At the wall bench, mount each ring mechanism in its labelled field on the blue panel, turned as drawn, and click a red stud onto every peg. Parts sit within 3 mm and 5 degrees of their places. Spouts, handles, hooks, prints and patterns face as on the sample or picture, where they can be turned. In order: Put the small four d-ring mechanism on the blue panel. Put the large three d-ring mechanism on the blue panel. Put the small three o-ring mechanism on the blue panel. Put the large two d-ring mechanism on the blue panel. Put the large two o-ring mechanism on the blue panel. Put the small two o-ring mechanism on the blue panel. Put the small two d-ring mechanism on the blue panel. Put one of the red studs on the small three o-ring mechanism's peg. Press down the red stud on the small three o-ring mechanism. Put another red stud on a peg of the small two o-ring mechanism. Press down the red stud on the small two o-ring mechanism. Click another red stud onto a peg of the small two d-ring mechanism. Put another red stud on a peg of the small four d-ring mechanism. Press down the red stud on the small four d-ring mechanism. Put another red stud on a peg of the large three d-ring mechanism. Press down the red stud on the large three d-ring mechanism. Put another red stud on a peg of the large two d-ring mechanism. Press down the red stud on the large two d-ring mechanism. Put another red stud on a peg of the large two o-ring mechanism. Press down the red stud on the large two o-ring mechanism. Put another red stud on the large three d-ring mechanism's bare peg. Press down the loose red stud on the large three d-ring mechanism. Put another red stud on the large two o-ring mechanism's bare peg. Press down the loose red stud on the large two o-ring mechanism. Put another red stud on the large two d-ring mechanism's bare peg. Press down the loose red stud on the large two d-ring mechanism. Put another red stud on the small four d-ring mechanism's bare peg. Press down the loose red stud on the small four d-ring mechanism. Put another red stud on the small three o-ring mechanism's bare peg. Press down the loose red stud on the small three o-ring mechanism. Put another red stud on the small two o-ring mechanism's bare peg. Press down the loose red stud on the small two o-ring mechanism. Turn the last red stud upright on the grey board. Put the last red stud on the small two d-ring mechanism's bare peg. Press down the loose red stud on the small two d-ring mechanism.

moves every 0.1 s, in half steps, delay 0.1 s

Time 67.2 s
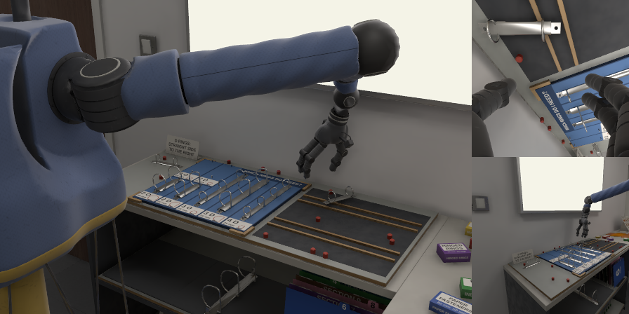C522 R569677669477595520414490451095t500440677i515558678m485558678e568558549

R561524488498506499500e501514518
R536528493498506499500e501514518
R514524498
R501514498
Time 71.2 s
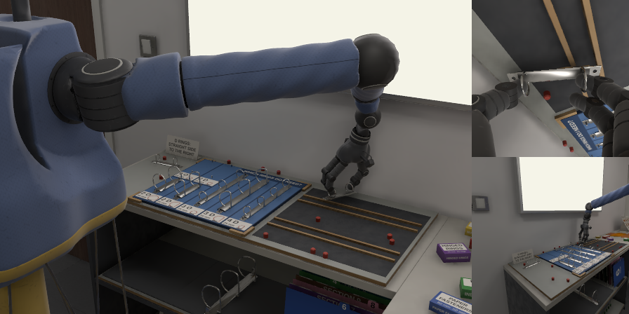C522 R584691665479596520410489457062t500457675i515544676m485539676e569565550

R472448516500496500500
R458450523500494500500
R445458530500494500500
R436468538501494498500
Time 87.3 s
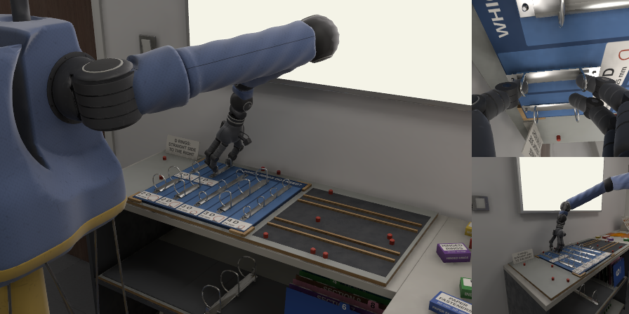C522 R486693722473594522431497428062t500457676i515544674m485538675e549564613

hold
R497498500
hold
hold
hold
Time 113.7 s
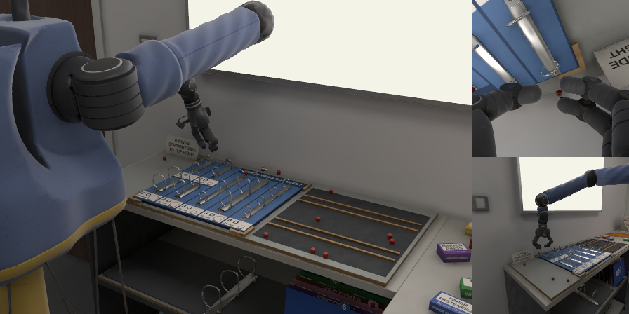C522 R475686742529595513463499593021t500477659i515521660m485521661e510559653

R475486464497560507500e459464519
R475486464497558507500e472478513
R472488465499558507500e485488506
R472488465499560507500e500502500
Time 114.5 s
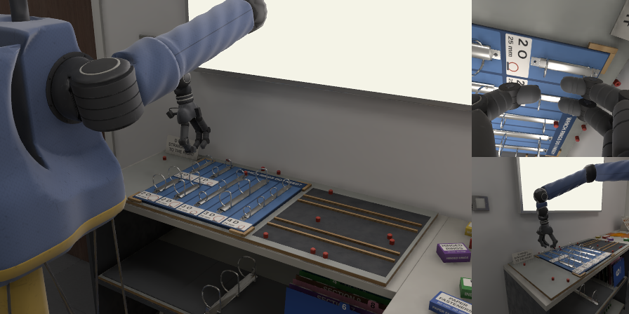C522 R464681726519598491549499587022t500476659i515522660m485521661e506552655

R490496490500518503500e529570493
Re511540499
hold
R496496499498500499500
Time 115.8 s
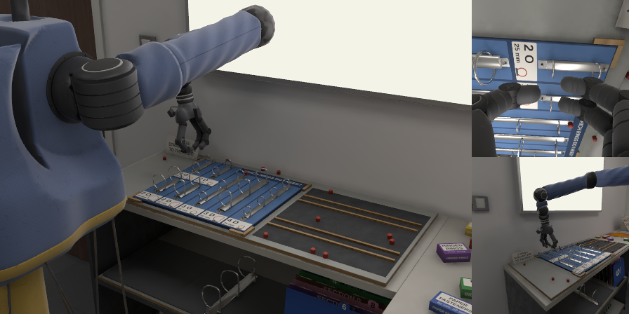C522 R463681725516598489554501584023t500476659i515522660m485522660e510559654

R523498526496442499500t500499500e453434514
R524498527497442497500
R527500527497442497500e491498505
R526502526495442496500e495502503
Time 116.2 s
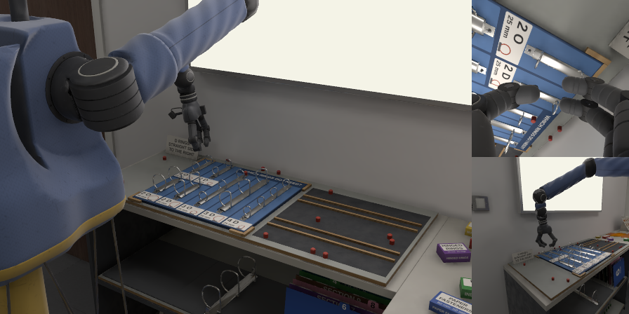C522 R469681731522597493513504599026t500475659i515523660m485523660e500544656

R523502526497440495500e492496504
R521500528498440493500e492488501
R521500528499442494500e493484499
R524502524499442494500e497486497
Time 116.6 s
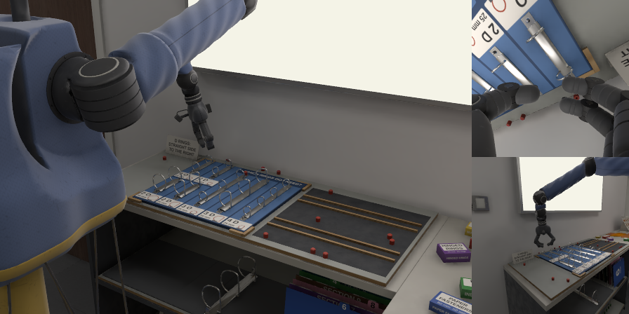C522 R475682737527596501469508595026t500475659i515523660m485523660e499542656

R524504524499442494500e516506493
R524504524499442494500e531518487
R526506526499442494500e533518485
R521510525502442494500e543530481
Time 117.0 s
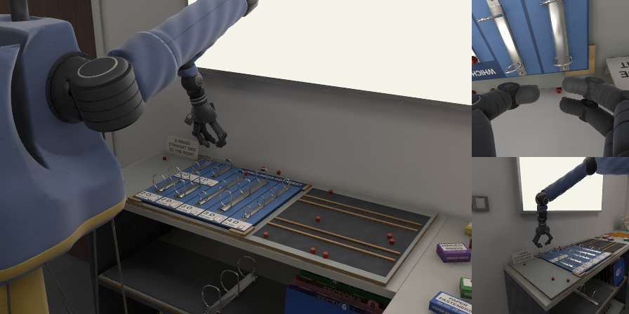C522 R481683743528595511432511572026t500475659i515523660m485523660e501541654

R521514522502442494500e567558472
R521520519502440494500e568556467
R521524519504444495500e559550468
R510522513504460495500e542542477
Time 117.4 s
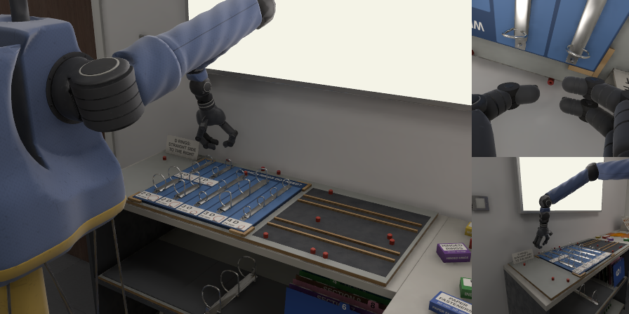C522 R486687749524594523408515536026t500475659i515523660m485523660e513549649

R505522504503478497500e528542487
R499510502
R497502500
hold
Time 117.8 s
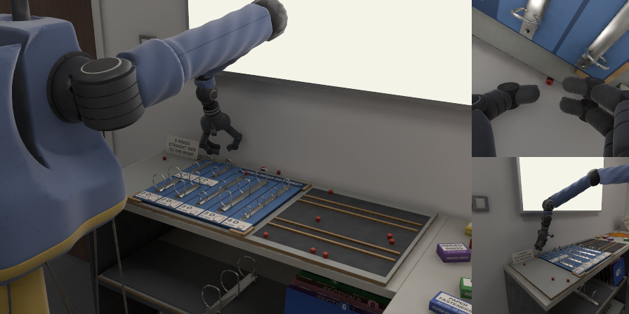C522 R488692751521593529403516517026t500475659i515523660m485523660e519556646

hold
Rt500505504i500496502m500496502
Rt500504505
Rt500504504i500492497m500496501
Rt500506502i500491496m500496502
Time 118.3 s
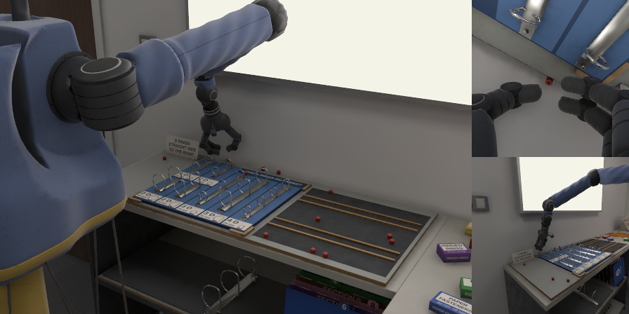C522 R488692751521593530403516517020t500478662i515521662m485521662e519556646

Rt500508501i500492496m500496502
Rt500508500i500493497m500495501
Rt500508500i500493497m500495501
Ri500494498m500495501
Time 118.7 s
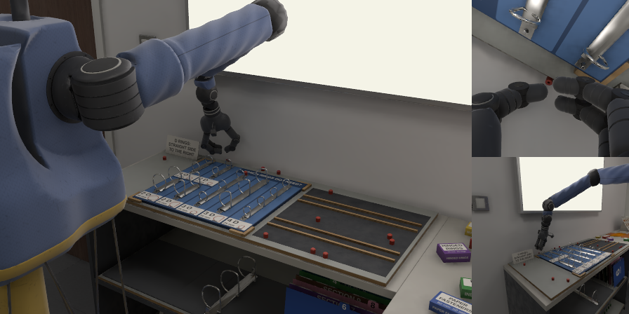C522 R488692751521593530403516517005t500486664i515511657m485516664e519556646

Rt500502501i500494498m500495501
Rt500500502i500494498m500495501
Ri500494498m500495501
Ri500494497m500496501
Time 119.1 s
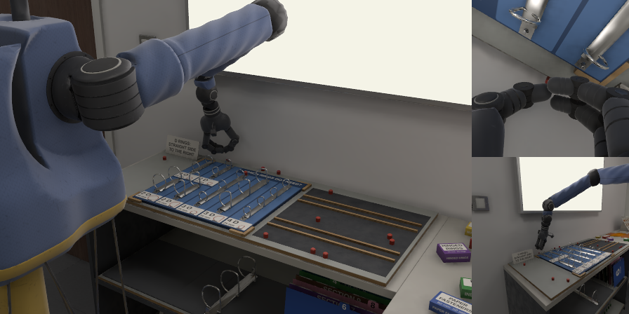C522 R488692751521593530403516517000t500490665i515505655m485510665e519556646

Rt500500501i500494497m500498502
R498498499i500494497m500500502
Ri500494497m500501502
Ri500494497m500502503
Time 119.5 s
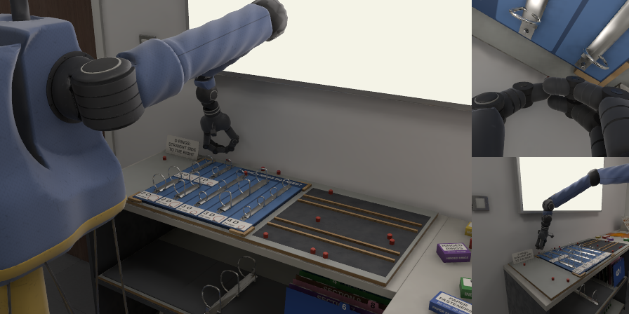C522 R488692751521593530403516517000t500489667i515499653m485507667e519556646

Ri500494497
Ri500494497m500502503
Ri500494497m500503503
Ri500494497
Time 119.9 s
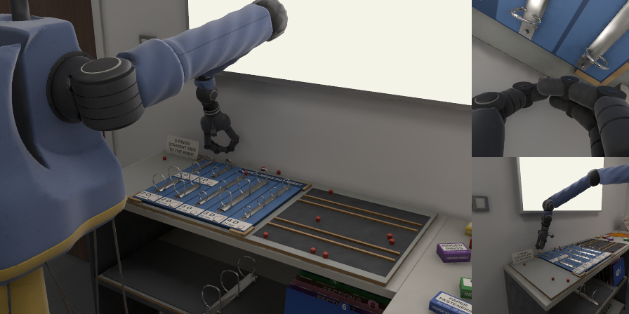C522 R488692751521593530403516517000t500489667i515493650m485510671e519556646

Ri500494497m500503503
Ri500494496m500503502
Ri500494496m500503503
Ri500494496m500503503
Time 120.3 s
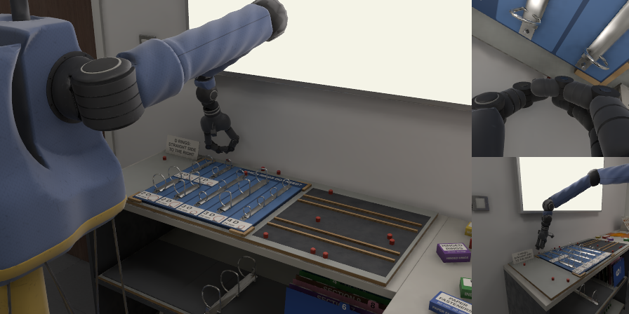C522 R488692751521593530403516517000t500489667i515487647m485514674e519556646

Ri500494496m500503503
Ri500495496m500503502
hold
hold
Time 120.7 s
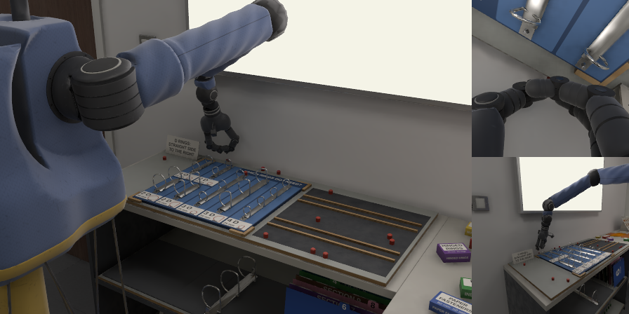C522 R488692751521593530403516517000t500488668i515482644m485518678e519556646

hold
hold
hold
hold
Ri500498499
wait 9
Rt500496500
hold
hold
Rt500500499
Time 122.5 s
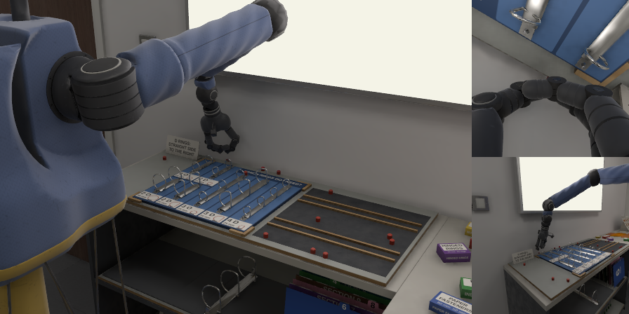C522 R488692751521593530403516517000t500485668i515479641m485518678e519556646

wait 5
Rm500496500
hold
hold
hold
hold
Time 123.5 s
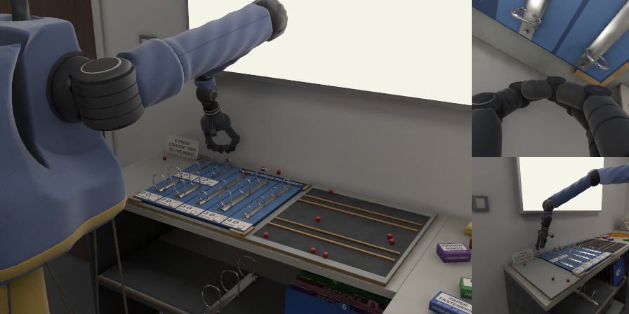C522 R488692751521593530403516517000t500484667i515479641m485514678e519556646

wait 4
R502486491504506501500
R509476482507514503500
R511474480507516503500
R507480485504512501500
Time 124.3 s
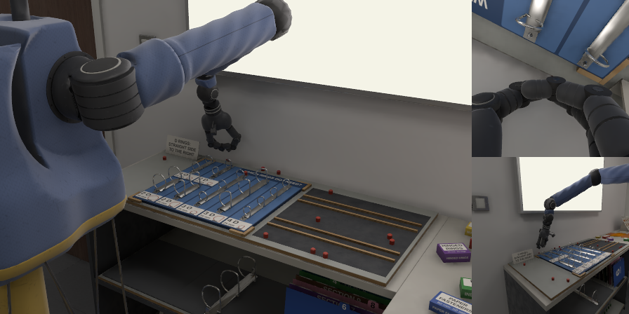C522 R490689749521593531404514524000t500484667i515479641m485514678e522555643

R501488493503506500500
hold
hold
Rt500499500m500501500
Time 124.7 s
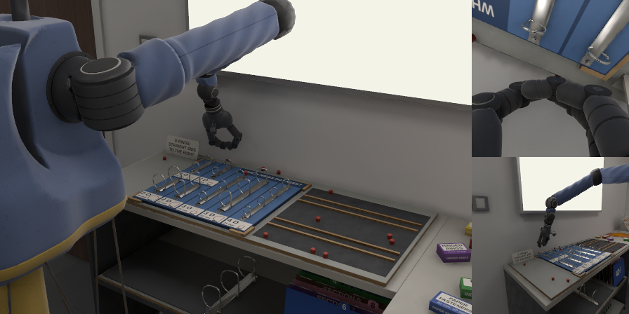C522 R491687747522592532405513528000t500484667i515479641m485514678e524554641

Rt500490506i500509512m500511504
Rt500471513i500536535m500535507
Rt500443512i500574541m500553504
Rt500439503i500589524m500561496
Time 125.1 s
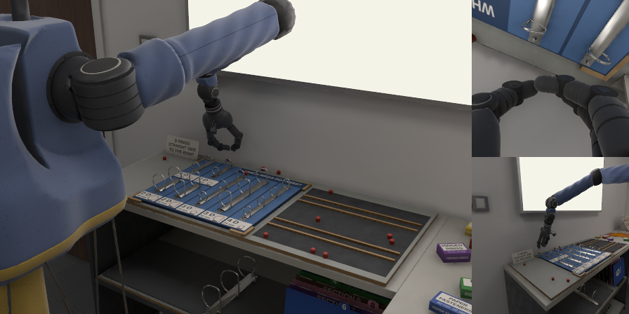C522 R491687747522592532405513528032t500464678i515500667m485537684e524554641

Rt500457497i500571504m500544493
Rt500478495i500544493
Ri500520494m500508497
hold
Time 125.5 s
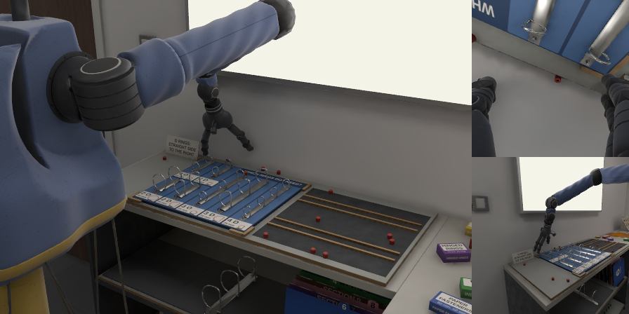C522 R491687747522592532405513528152t500410677i515586680m485589679e524554641

Rt500503500i500498499m500496500
Rt500512500i500489500m500488500
Ri500489500
Rt500510499i500490499m500490499
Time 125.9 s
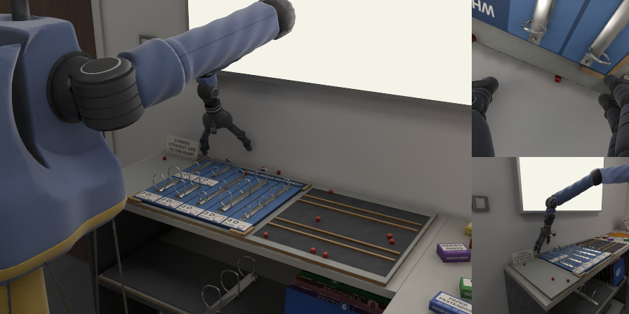C522 R491687747522592532405513528142t500417678i515581679m485581679e524554641

Rt500507499i500490499m500490499
Rt500506500i500489500m500489500
Rt500506500i500488500m500488500
Rt500507500i500488500m500488500
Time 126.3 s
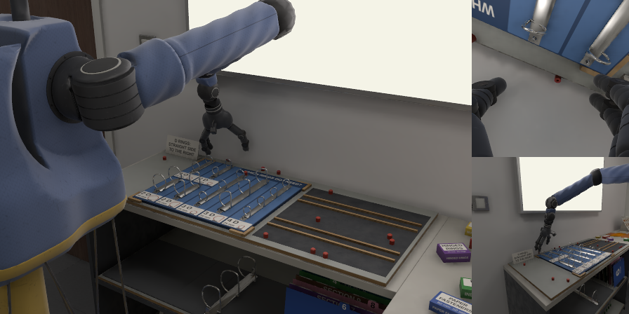C522 R491687747522592532405513528119t500426677i515568678m485568678e524554641

Rt500507500i500488500m500488500
Rt500508500i500488500m500488500
Rt500508500i500488500m500488500
Rt500509500i500488500m500488500
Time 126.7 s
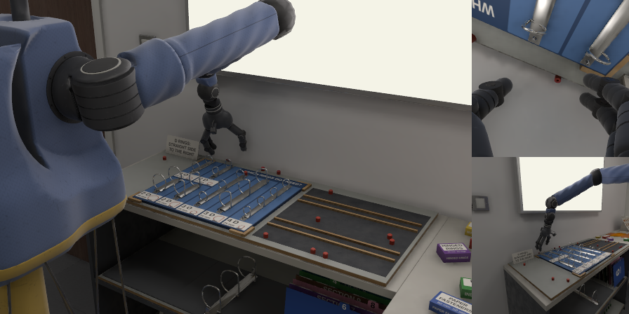C522 R491687747522592532405513528095t500436677i515553678m485553678e524554641

Rt500509500i500488500m500488500
Rt500510500i500488500m500488500
Rt500509500i500488500m500488500
Rt500511500i500488500m500488500
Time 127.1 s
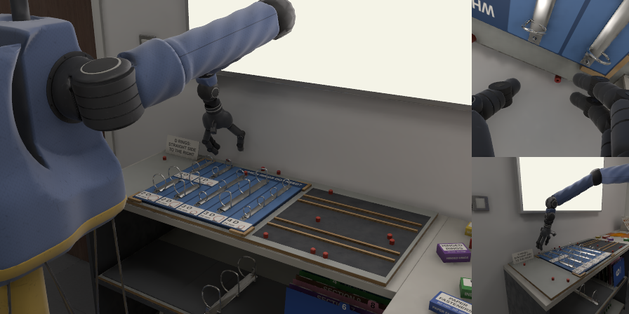C522 R491687747522592532405513528069t500447677i515539678m485539678e524554641

Rt500512500i500488500m500488500
Rt500512500i500495500m500495500
Rt500513500i500495500m500495500
Rt500513500i500496500m500496500
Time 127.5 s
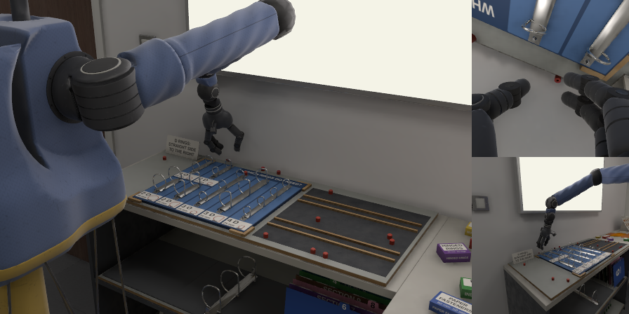C522 R491687747522592532405513528043t500462677i515527678m485527678e524554641

Rt500502500i500499500m500498500
Rt500504498i500495499m500495499
Rt500505500i500499500m500499500
Rt500506499i500497499m500497499
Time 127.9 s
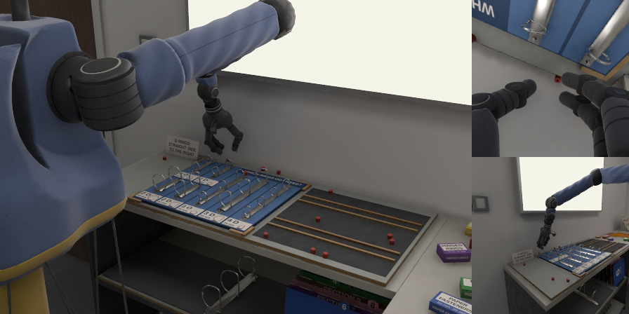C522 R491687747522592532405513528031t500470676i515523678m485523678e524554641

Rt500509497i500494498m500494498
Rt500501500i500499500m500499500
Rt500499501i500503501m500503501
hold
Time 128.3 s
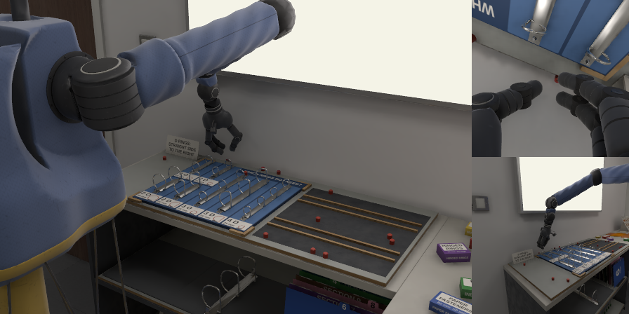C522 R491687747522592532405513528021t500476675i515520677m485520677e524554641

hold
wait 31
R497498500
R496500502
R496502502
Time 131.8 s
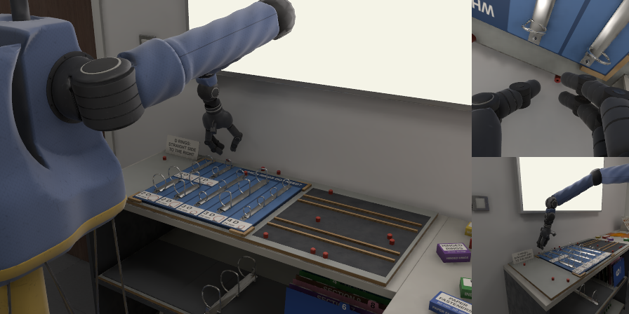C522 R491687747522592532405513528026t500475676i515523678m485523678e524554641

R495504503
R494506508
R491508511
R490510510
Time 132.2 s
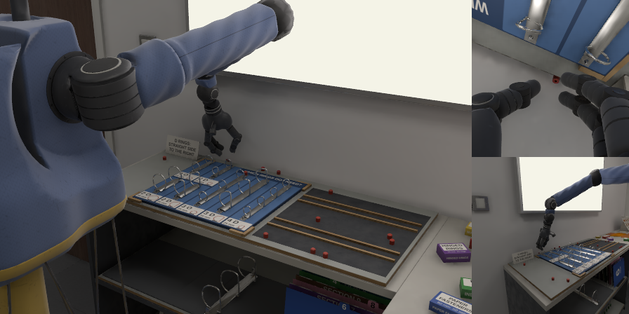C522 R490689749522592532405513528026t500475676i515523678m485523678e523555642

R488510511
R491510511500500500500
R492508509
R492506507
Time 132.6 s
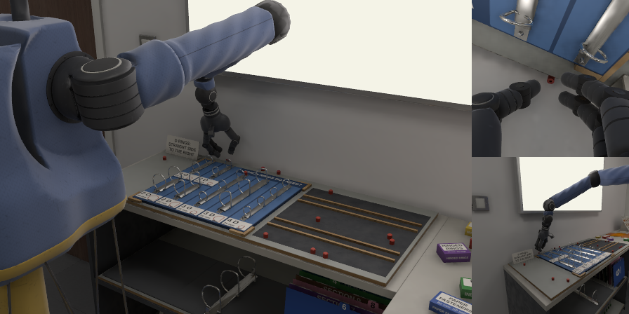C522 R488692751522592532405513528026t500475676i515524678m485523678e521558644

R493504505
R495502503
R496500502
hold
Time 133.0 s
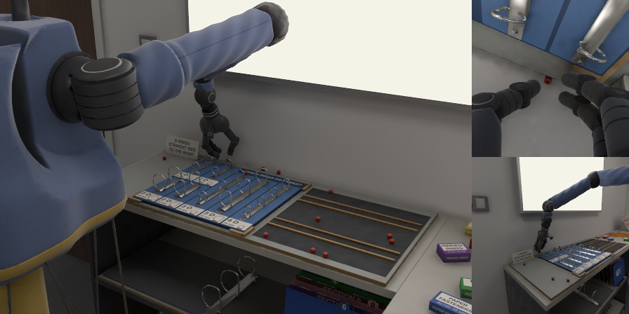C522 R488693752522592532405513528026t500475676i515524678m485523678e520559646

hold
Ri500489496m500494500
hold
Ri500490496m500494500
Ri500490496
Ri500490495
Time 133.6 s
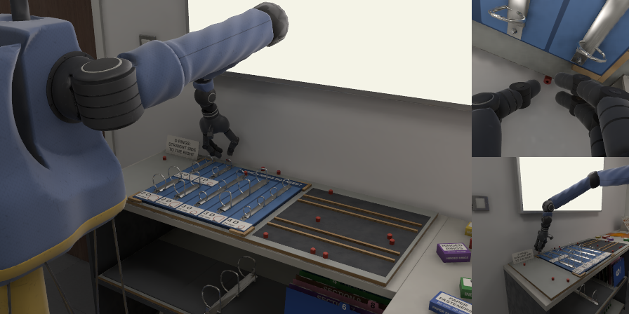C522 R488693752522592532405513528018t500475676i515513674m485518678e520559646

Ri500490495
Ri500491495
Ri500491494
Ri500491494
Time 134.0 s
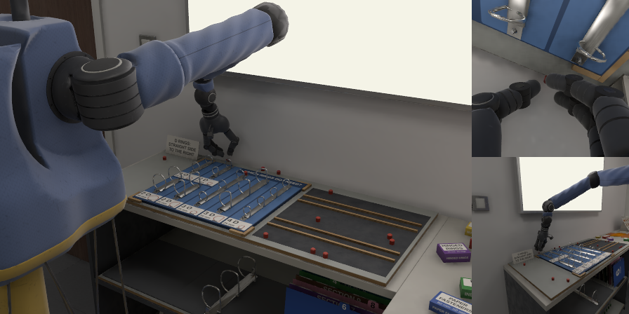C522 R488693752522592532405513528012t500475676i515502668m485516678e520559646

Ri500491494
Ri500492494
Ri500492493
Ri500493494
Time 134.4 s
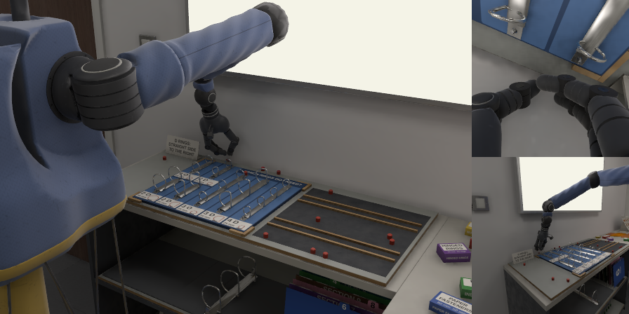C522 R488693752522592532405513528006t500475676i515491661m485516678e520559646

Ri500495494
Ri500496495
hold
Ri500498496
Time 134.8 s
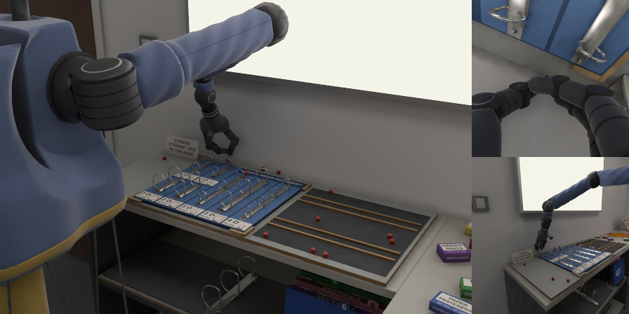C522 R488693752522592532405513528003t500474676i515483653m485516678e520559646

Ri500498496
Ri500498496
Ri500498496
Ri500498496
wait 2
Ri500500499
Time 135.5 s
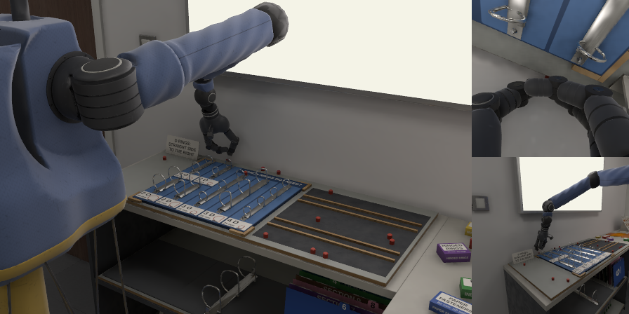C522 R488693752522592532405513528001t500475676i515481646m485516678e520559646

hold
hold
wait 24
R497498500
R499502502e491502508
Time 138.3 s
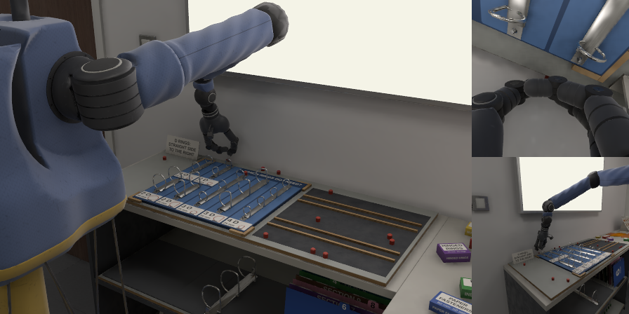C522 R488693752522592532405513528001t500475676i515480645m485516678e520559646

R499504504500502500500e491504508
R501504506e492512509
R503506505498502499500e495514506
R505508504498504499500
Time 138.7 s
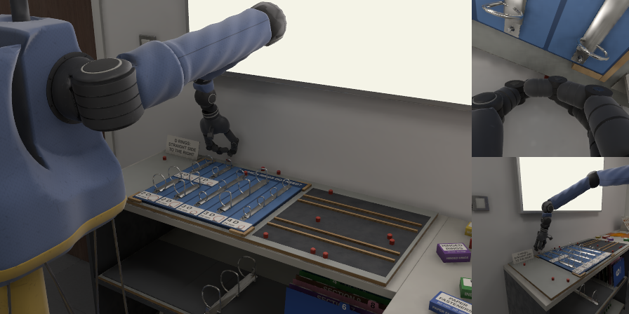C522 R488694754522592532405513529001t500475676i515480645m485516678e519559647

R503506505
R502504507500502500500
R502504504
R500504503501502498500
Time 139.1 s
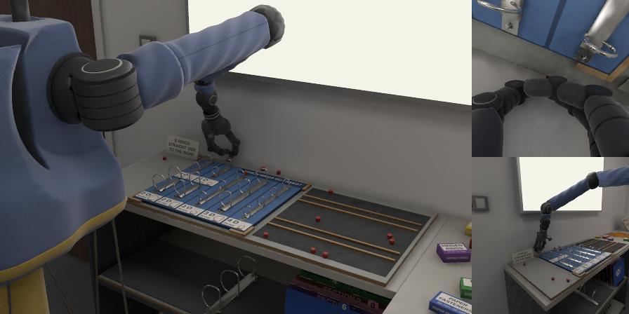C522 R489696755523592531406513531001t500475676i515480645m485516678e518561648

R500504503
R499504502500500500500
R499502502
R500502503
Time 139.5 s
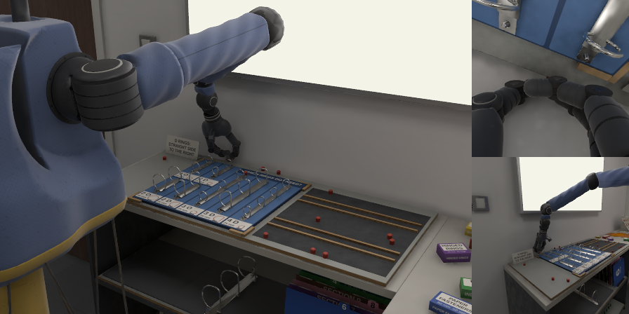C522 R490698756523592531406513532001t500475676i515480645m485516678e517562648

hold
hold
R497498500
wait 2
R498498499
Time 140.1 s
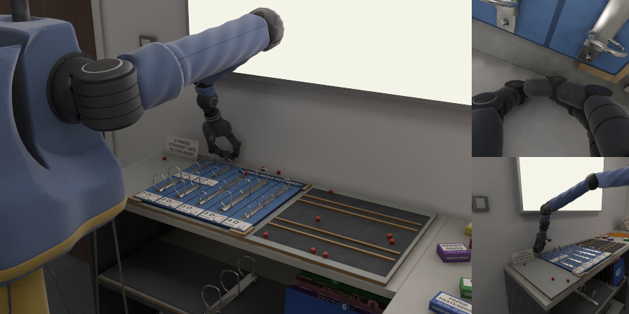C522 R490698756523592531406513532001t500475676i515480645m485516678e517563649

R498502499
R498504499
R497504500
R496504499
R497504497
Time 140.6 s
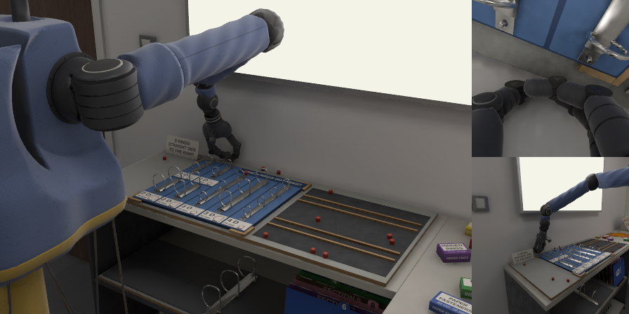C522 R490699756523592531406513532001t500475676i515480645m485516678e517564649

R498504499
R498502499
R497502500
R497502500
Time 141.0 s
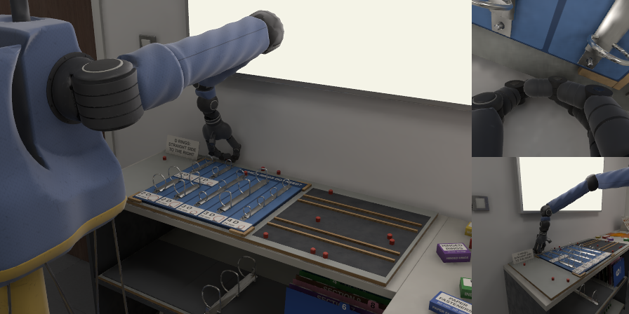C522 R490701756523592531406513532001t500475676i515480645m485516678e517565649

R498502499
R497502497
hold
R496502499
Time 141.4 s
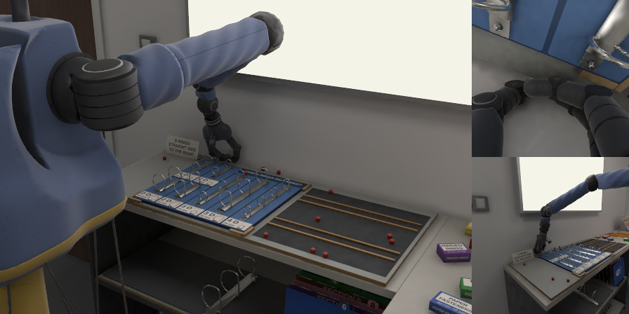C522 R490702756523592531406513532001t500475676i515480645m485516678e517566649

R497498500
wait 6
R498496499
hold
R497496500
R494498501500502497500
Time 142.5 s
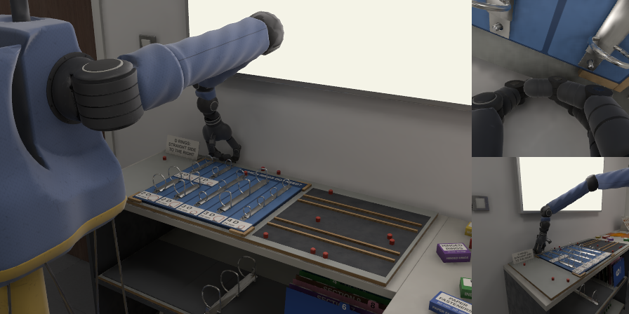C522 R490702756523592531406513532001t500475676i515480645m485516678e517566649

R494498501498502496500
R496498502
R496498502498502496500
R497498500
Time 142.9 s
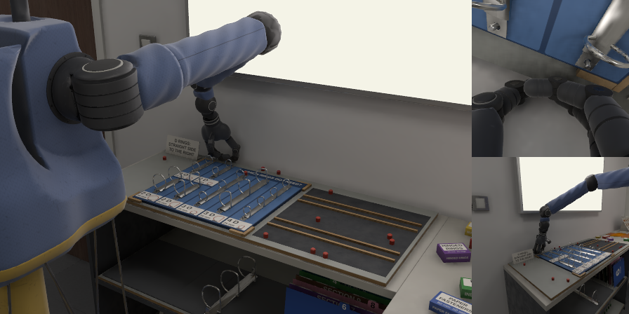C522 R490702756525592530407515532001t500475676i515480645m485516678e515566650

R496498502497502497500
hold
hold
hold
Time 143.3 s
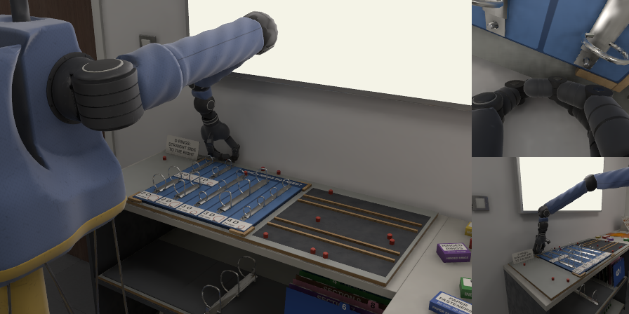C522 R490702757527592528407517533001t500475676i515480645m485516678e513566652

Rm500496500
hold
hold
hold
hold
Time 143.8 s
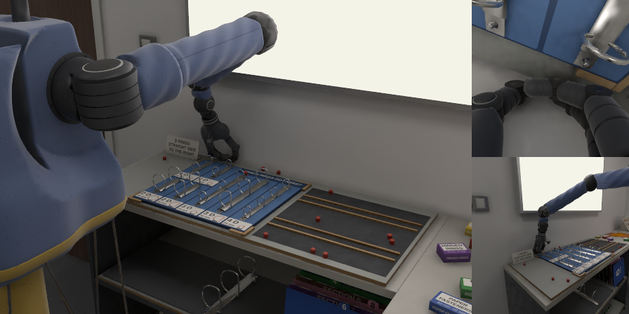C522 R490702757527592528407517533000t500475676i515480645m485512678e513566652

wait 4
R498496499500498497500
hold
R496498499498496499500
R496498499498496499500
R497496497498496499500
